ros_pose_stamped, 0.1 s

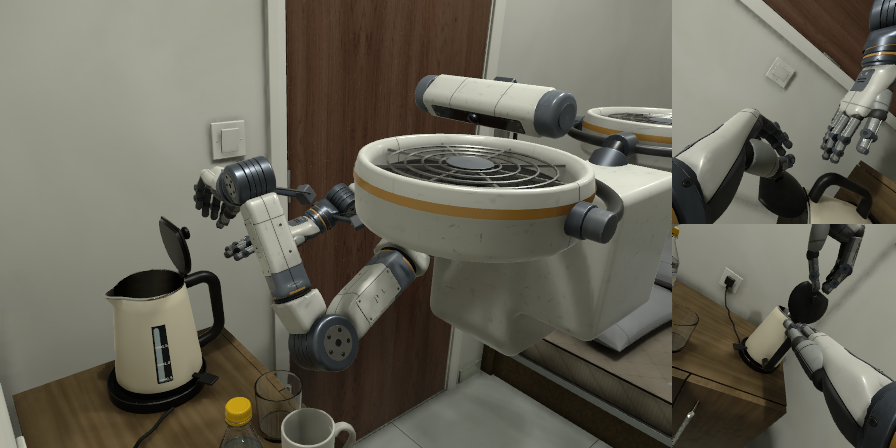R 307 335 968, 2 44 -90, 13 89 44, 29, tips 56 104 74, 27 143 97, 5 153 102, -18 145 97, -39 120 89. L 304 442 1120, 53 8 -85, -80 38 -46, 5, tips 15 -35 124, 21 -57 125, 4 -52 125, -13 -51 121, -27 -55 109. Camera -504 819 1448, 73 -58 -36, -62 -79 2
right_pose: {position: {x: 0.3068, y: 0.3346, z: 0.9676}, orientation: {x: -0.066, y: -0.972, z: -0.225, w: 0.006}}
right_gripper: {position: 0.0293}
right_thumb: {thumb_x: 0.0556, thumb_y: 0.1038, thumb_z: 0.0742}
right_index: {index_x: 0.0271, index_y: 0.1432, index_z: 0.0970}
right_middle: {middle_x: 0.0048, middle_y: 0.1529, middle_z: 0.1020}
right_ring: {ring_x: -0.0176, ring_y: 0.1450, ring_z: 0.0974}
right_little: {little_x: -0.0392, little_y: 0.1201, little_z: 0.0889}
left_pose: {position: {x: 0.3038, y: 0.4422, z: 1.1203}, orientation: {x: -0.543, y: 0.792, z: -0.119, w: 0.252}}
left_gripper: {position: 0.0047}
left_thumb: {thumb_x: 0.0154, thumb_y: -0.0351, thumb_z: 0.1244}
left_index: {index_x: 0.0211, index_y: -0.0574, index_z: 0.1252}
left_middle: {middle_x: 0.0044, middle_y: -0.0522, middle_z: 0.1250}
left_ring: {ring_x: -0.0126, ring_y: -0.0513, ring_z: 0.1214}
left_little: {little_x: -0.0272, little_y: -0.0549, little_z: 0.1092}

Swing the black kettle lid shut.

right_pose: {position: {x: 0.3069, y: 0.3345, z: 0.9676}, orientation: {x: -0.067, y: -0.972, z: -0.225, w: 0.007}}
right_gripper: {position: 0.0300}
right_thumb: {thumb_x: 0.0557, thumb_y: 0.1037, thumb_z: 0.0742}
right_index: {index_x: 0.0272, index_y: 0.1433, index_z: 0.0969}
right_middle: {middle_x: 0.0048, middle_y: 0.1530, middle_z: 0.1019}
right_ring: {ring_x: -0.0173, ring_y: 0.1447, ring_z: 0.0980}
right_little: {little_x: -0.0396, little_y: 0.1229, little_z: 0.0852}
left_pose: {position: {x: 0.3039, y: 0.4422, z: 1.1201}, orientation: {x: -0.544, y: 0.792, z: -0.119, w: 0.252}}
left_gripper: {position: 0.0000}
left_thumb: {thumb_x: 0.0154, thumb_y: -0.0401, thumb_z: 0.1244}
left_index: {index_x: 0.0211, index_y: -0.0524, index_z: 0.1252}
left_middle: {middle_x: 0.0044, middle_y: -0.0499, middle_z: 0.1247}
left_ring: {ring_x: -0.0125, ring_y: -0.0510, ring_z: 0.1211}
left_little: {little_x: -0.0271, little_y: -0.0529, little_z: 0.1091}
